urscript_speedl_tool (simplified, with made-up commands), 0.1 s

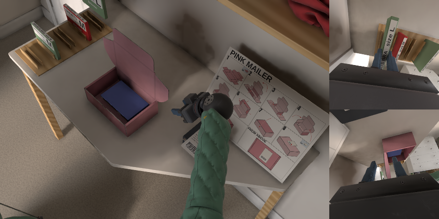R 52 1010 703, -49 71 51, -72 0 -70, 45. L -315 971 1277, 0 100 0, -73 0 -69, 15. Base. Camera 1185, 0 82 57, 100 0 0

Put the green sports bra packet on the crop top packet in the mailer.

right: speedl(in_tool([0.000, 0.000, 0.000, 0.00, 0.00, 0.00]), a=5)
right: rq_move(150)
left: speedl(in_tool([0.109, 0.188, -0.053, 0.17, -0.01, 0.00]), a=5)
left: rq_move(255)
set_base([0.000, 0.000, 0.00])
